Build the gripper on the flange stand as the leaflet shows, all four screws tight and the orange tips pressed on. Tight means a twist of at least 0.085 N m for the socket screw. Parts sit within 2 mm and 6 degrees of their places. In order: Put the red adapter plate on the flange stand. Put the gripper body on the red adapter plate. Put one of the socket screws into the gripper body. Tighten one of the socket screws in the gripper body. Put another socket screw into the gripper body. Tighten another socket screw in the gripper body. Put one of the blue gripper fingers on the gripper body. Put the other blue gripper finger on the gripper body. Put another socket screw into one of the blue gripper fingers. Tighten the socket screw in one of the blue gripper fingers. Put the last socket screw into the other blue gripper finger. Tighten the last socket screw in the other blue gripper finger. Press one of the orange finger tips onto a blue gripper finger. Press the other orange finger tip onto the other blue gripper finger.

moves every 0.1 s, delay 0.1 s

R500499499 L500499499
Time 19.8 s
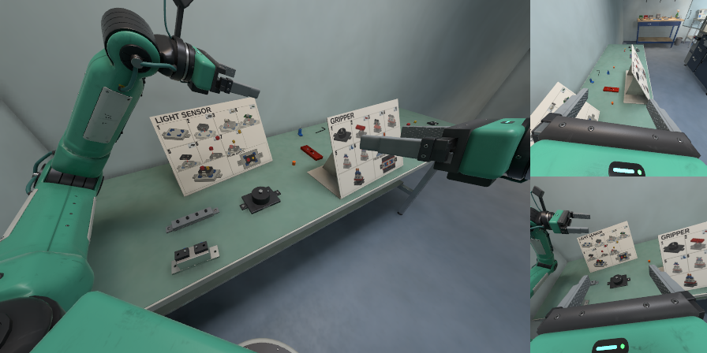C540 R547531316448531580585510551110e637582275 L485521369574536557554520418110e380568329 E515540

R500498499 L500498499
R500495498e500497500 L500495498e501496501
R500491498e500493499 L500490498e501492500
R500486498e500489499 L500485498e501487500
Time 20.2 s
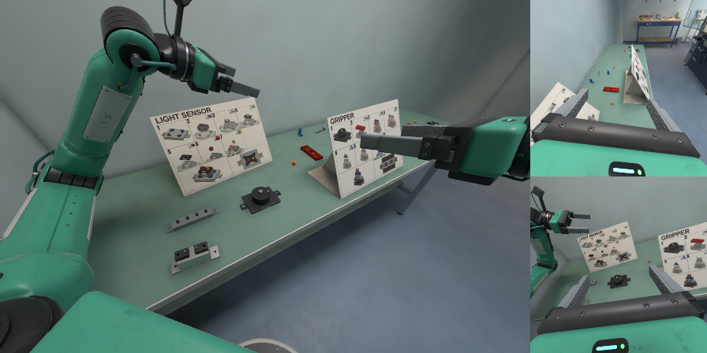C540 R547530316448531580585510551110e637582275 L485521369574536557554520418110e380568329 E515540

R500482499e500485499 L500482499e501483500
R500478499e500481500 L500478499e501480501
R500474499e500477501 L500474499e502477502
R500472498e499475502 L500472498e503476502
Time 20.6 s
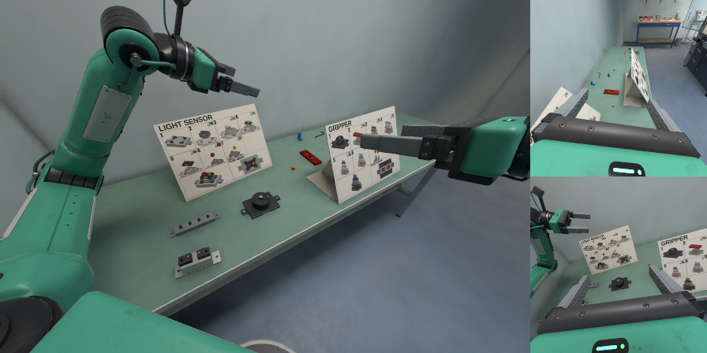C540 R547530316448531580585510551110e637583275 L485521369574536557554520418110e381569329 E515540

R500474498e499477501 L500474498e502477501
R500475499e500478500 L500475499e501477501
R500477499e500480499 L500477499e501479500
R500478499e500480499 L500477499e501479500
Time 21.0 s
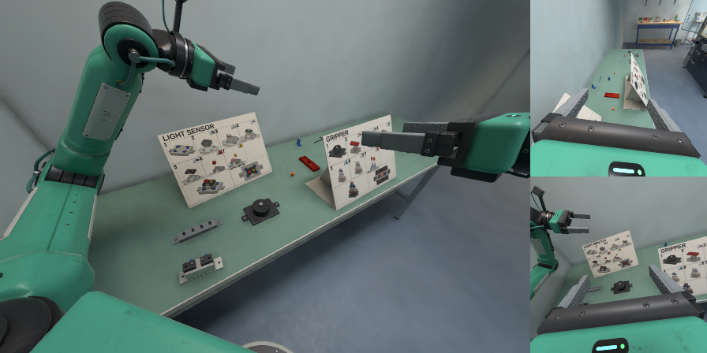C540 R547529316448531580585510551110e637581276 L485520369574536557554520418110e381568330 E515540

R500478498e500480499 L500477498e500479500
R500477498e500479500 L500477498e501478500
R500477499e500480500 L500478498e501480501
R500479499e500482499 L500479499e501481500
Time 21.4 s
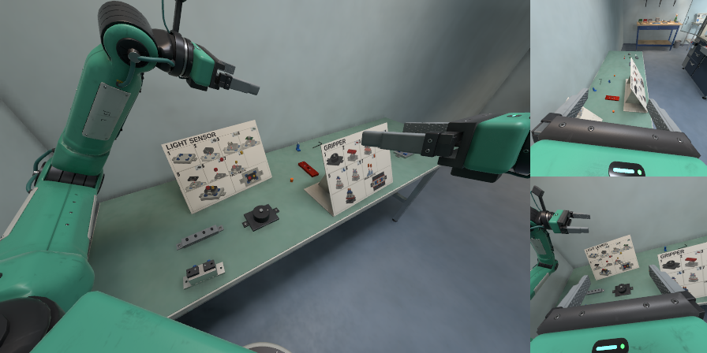C540 R547529316448531580585510551110e637581276 L485520369574536557554520418110e381568330 E515540

R500478499e500481499 L500478499e501479500
R500476498e500479499 L500476499e501478500
R500476498e500479500 L500475498e501477501
R500478498e500481500 L500477498e501479501
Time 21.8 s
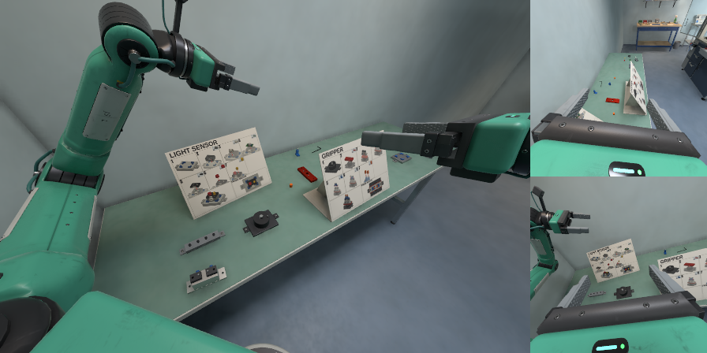C540 R547529316448531580585510551110e637581276 L485520369574536557554520418110e381568330 E515540

R500479499e500482499 L500479499e501481501
R500478499e500481499 L500479499e501480500
R500476499e500479500 L500476498e501477501
R500478498e500481500 L500477498e501479501
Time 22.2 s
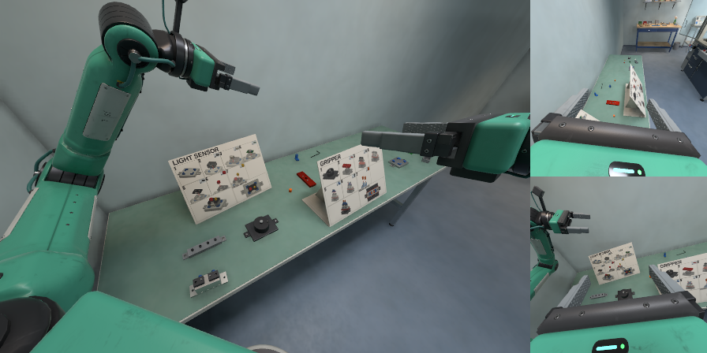C540 R547529316448531580585510551110e637581276 L485520369574536557554520418110e381568330 E515540

R500479498e500482500 L500478498e501481501
R500480498e500483499 L501481499e501482500
R500478499e500481499 L500478499e501480500
R500477498e500480499 L500476498e501478500
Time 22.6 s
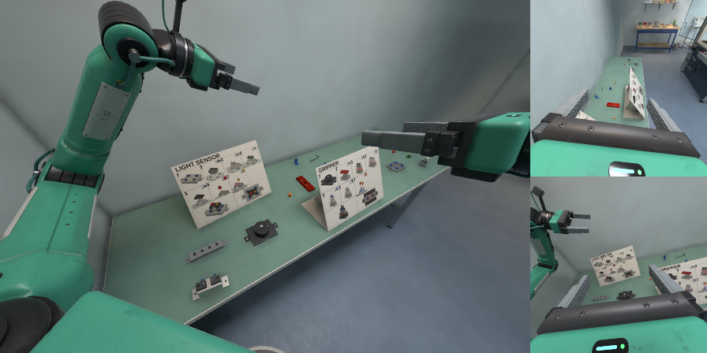C540 R547529316448531580585510551110e637581276 L485520369574536557554520418110e381568330 E515540

R500476498e500479499 L500475498e501477501
R500476498e500479499 L500477498e501478500
R500478499e500481498 L500478498e500479500
R500482499e501484497 L500482499e498481499
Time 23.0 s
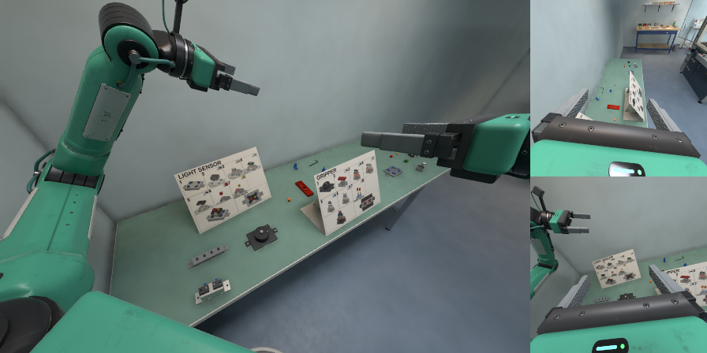C540 R547529316448531580585510551110e637582276 L485520369574536557554520418110e381568330 E515540

R500486498e500489497 L500486499e499485499
R500490498e500493498 L500490498e499491501
hold
hold
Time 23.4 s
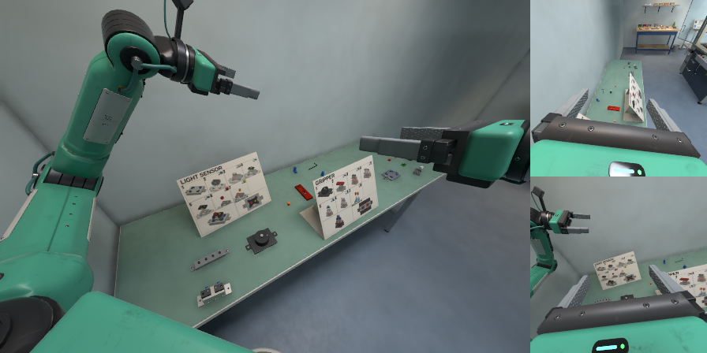C539 R547531316448531580585510551110e637582275 L485522369574536557554520418110e380568329 E515540

hold
hold
R500498498
hold
B502498501
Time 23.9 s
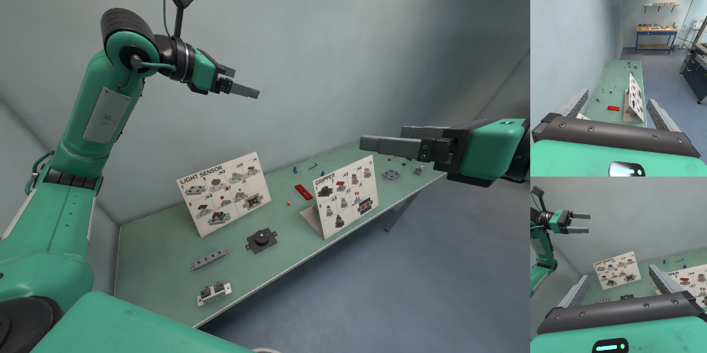C540 R547531316448531580585510551110e637582275 L485521369574536557554520418110e380568329 E515540

B507493504
B513486508
B518480511
B524474514
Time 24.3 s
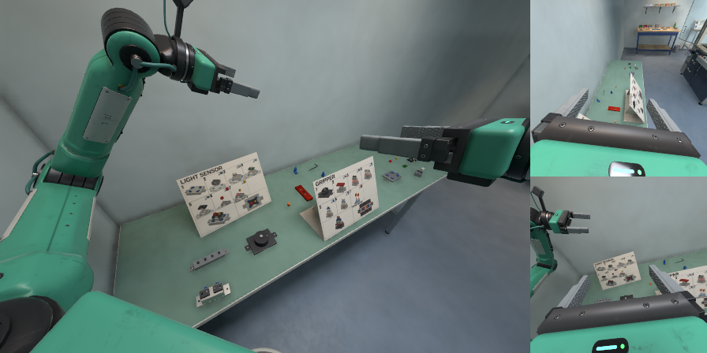C539 R547530316449531580585510551110e639582276 L485521369574536557554520418110e382568330 E515540

B530468517
B535463520
B538460523
B542456525
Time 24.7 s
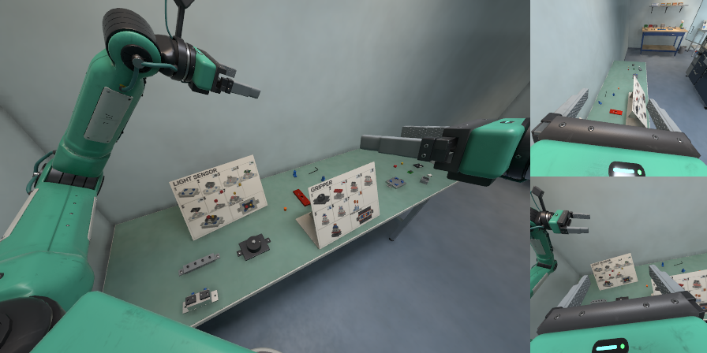C539 R547531316448531580585510551110e638582275 L485521369574536557554520418110e381568330 E515540

B546453526
B548450528
B549448529
B550447529
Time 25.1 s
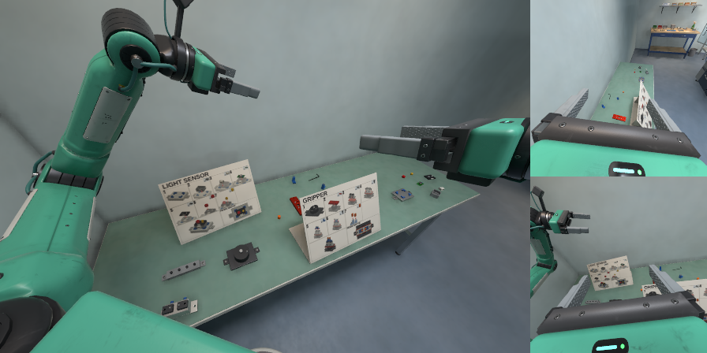C539 R547531316448531580585510551110e638582275 L485521369574536557554520418110e381568329 E515540

B551447529
B550448529
B549449529
B547451527
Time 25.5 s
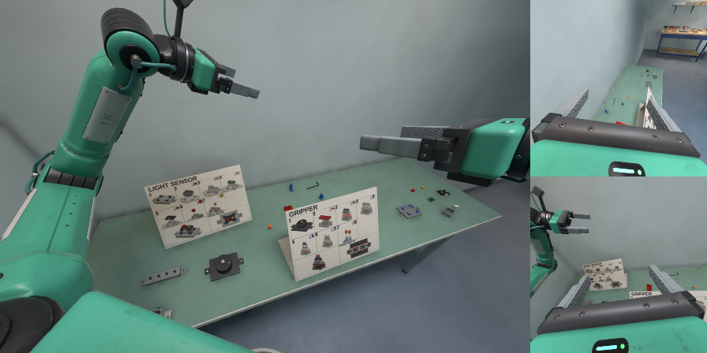C540 R547531316448531580585510551110e637582275 L485521369574536557554520418110e380568329 E515540

B544454525
B541458524
B537462522
B532466519
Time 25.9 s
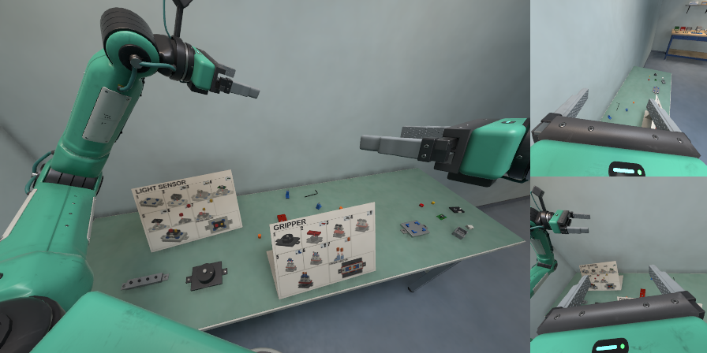C540 R546531316448531580585511551110e636581275 L485521368573536557554520418110e379568329 E515540

B526471515
B521477512
B516483509
B510489506
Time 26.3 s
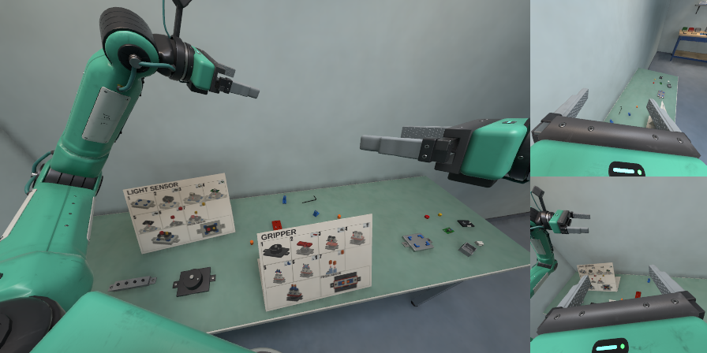C540 R546531316448531580585511551110e636581274 L485521368573536557554520418110e379568328 E515540

L497499499
hold
hold
hold
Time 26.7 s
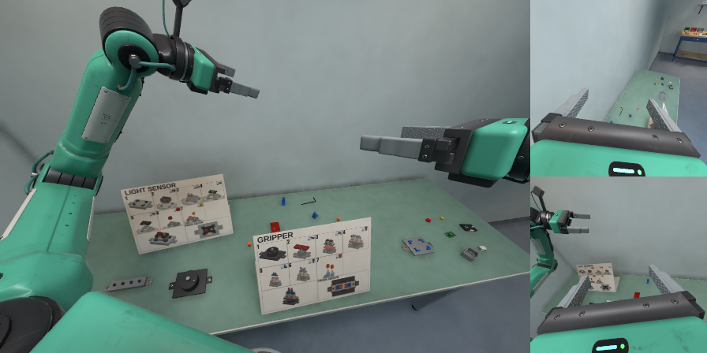C540 R546531316448531580585510551110e637581275 L485521368573536557554520418110e380568329 E515540

hold
hold
hold
hold
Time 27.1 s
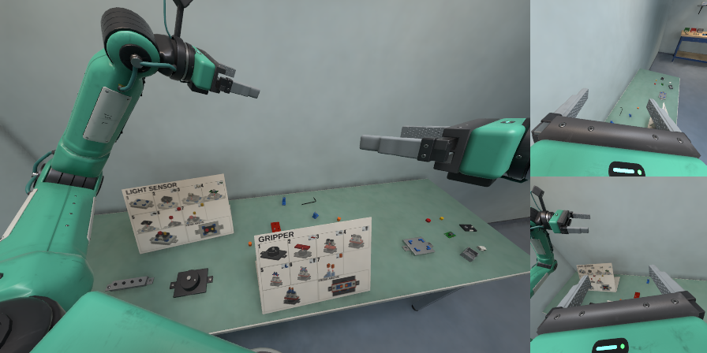C540 R547531316448531580585510551110e637582275 L485521369574536557554520418110e380568329 E515540

hold
hold
hold
L504513500500500500460
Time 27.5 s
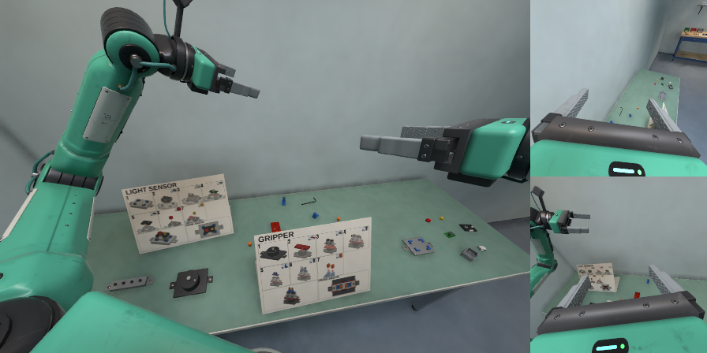C540 R547531316448531580585510551110e637582275 L485521369574536557554520418110e380568329 E515540

L507529501498498501460
L510546501492493502460
L511557502487488504500
L512563502485486505500
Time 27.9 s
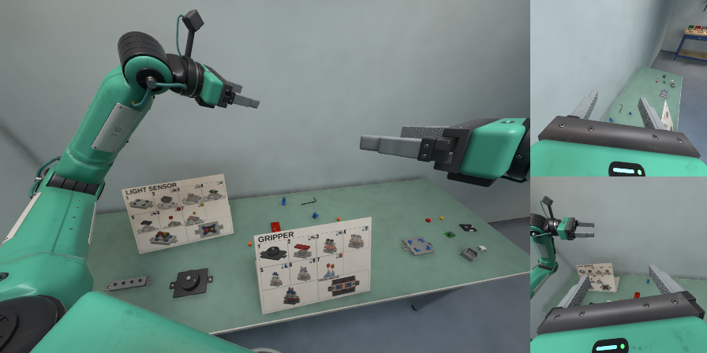C540 R547531316448531580585510551110e637582275 L487532370571540559557517420068e380572328 E515540

L512564502484486505500
L512563502484485505500
L511563502484485505500
L511562501484486505500
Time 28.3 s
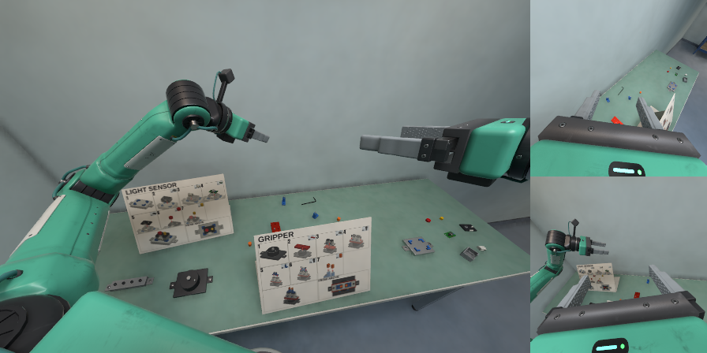C540 R547531316448531580585510551110e637582275 L492559371555558560572504431068e385579330 E515540

L511563501484486505500
L511563500484485505500
L511562500484485505500
L512562500484485505500
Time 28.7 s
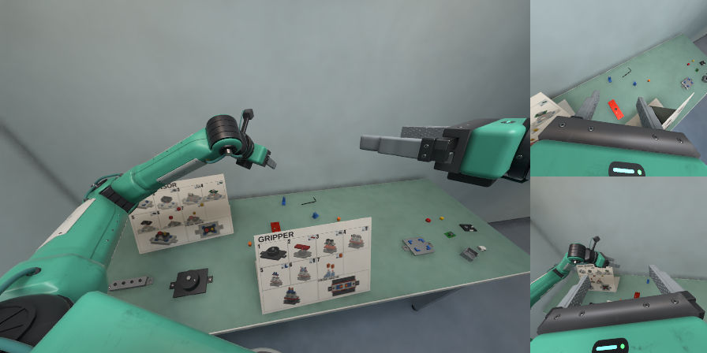C540 R547531316448531580585510551110e637581275 L497586373538574555585494448068e394588333 E515540

L512562500484486505500
L511562499484486505500
L511561499484485505500
L511561499484485505500
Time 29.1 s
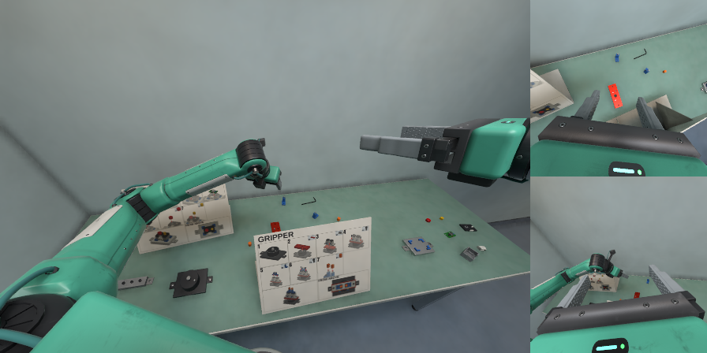C540 R547531316448531580585510551110e637581275 L502613373523588541595490469068e405598333 E515540

L512561498484486505500
L512561498484486505500
L511560498484486505500
L510561498484485505500
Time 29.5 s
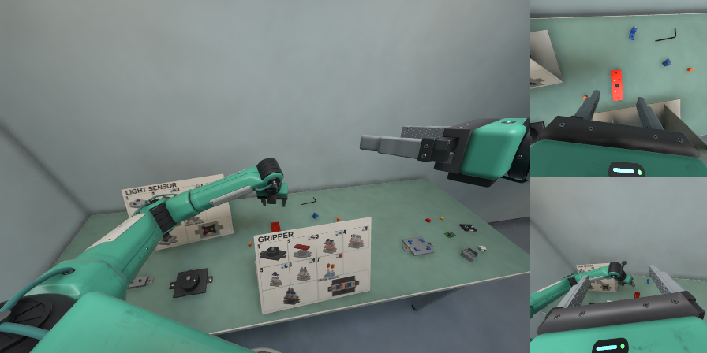C540 R547531316448531580585510551110e637581275 L507639373509597522599493492068e417608332 E515540

L509559498486486504500
L507553498490490503500
L505544499494494502500
L502534499
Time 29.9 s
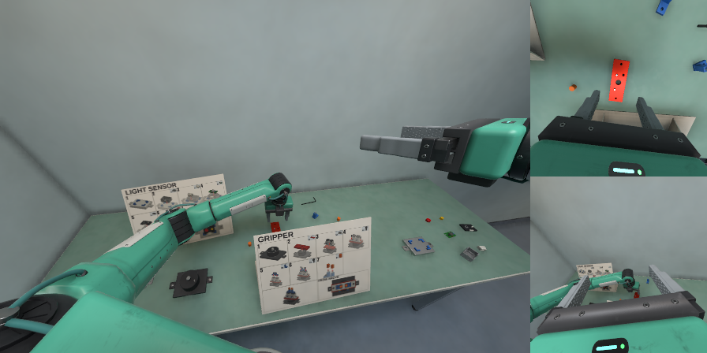C540 R547531316448531580585510551110e637581275 L511664373500600502599499512068e428616329 E515540

L501525499
L499514500
hold
hold
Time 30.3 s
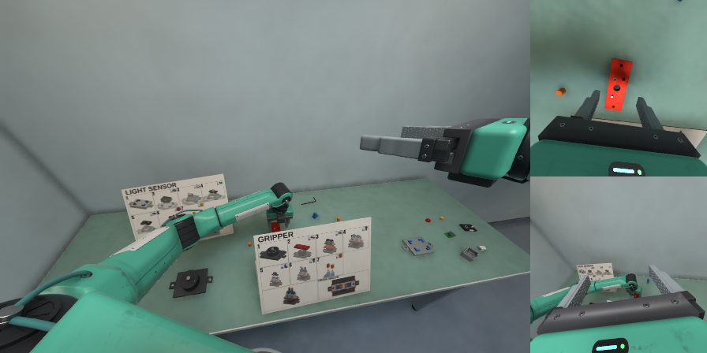C540 R546531316448531580585510551110e637581275 L512676373499600500599501514068e431619327 E515540

hold
hold
hold
L499498498
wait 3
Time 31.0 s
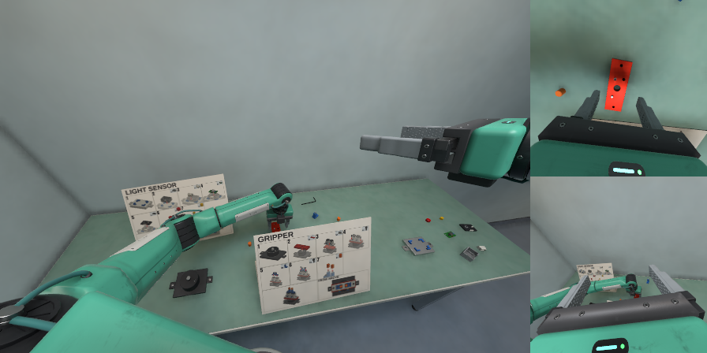C540 R547531316448531580585510551110e637581275 L512676373500600500599500514068e431619327 E515540

L497514499499500499500
L496528499
L496531498
L499523499
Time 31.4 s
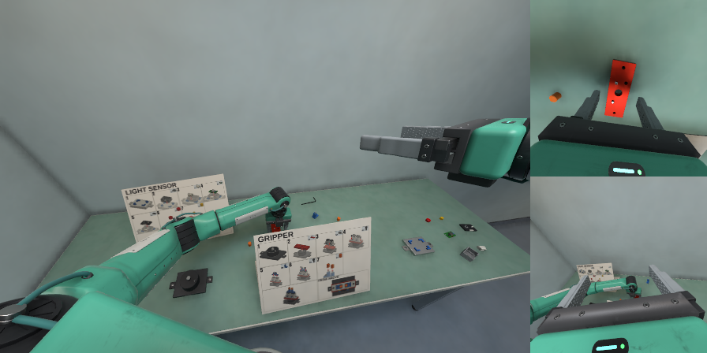C540 R547531316448531580585510551110e637581275 L511684373500600499599500514068e431621326 E515540

L500516498
L500510499
L499505500
hold
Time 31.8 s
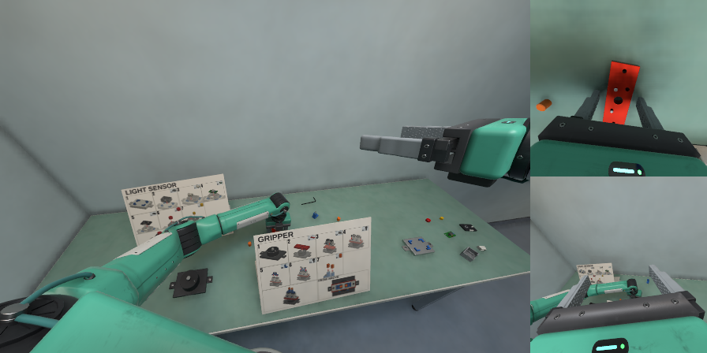C540 R547531316448531580585510551110e637581275 L511690373500600499599500514068e432623324 E515540

L499499499
hold
L499499499500500500460
L499499499500500500460
L499499499500500500460
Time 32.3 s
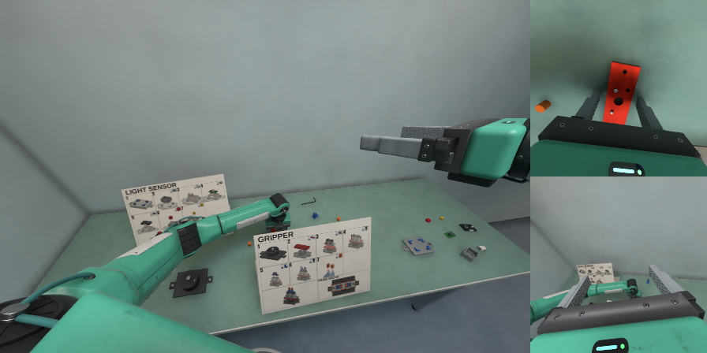C540 R547531316448531580585510551110e637581275 L511691373500600499599500514056e433623324 E515540

L499498499500500500460
L499498499500500500490
L499498499500500500490
L500498499500500500490
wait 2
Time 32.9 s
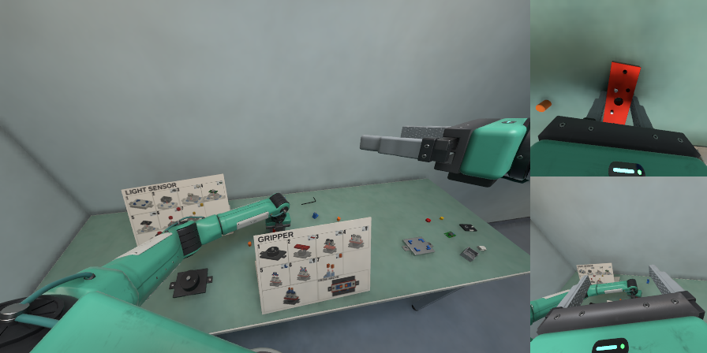C540 R547531316448531580585510551110e637581275 L511691373500600499599500514044e433623324 E515540

L499499500
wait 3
L499493499
L499486499
L499476499
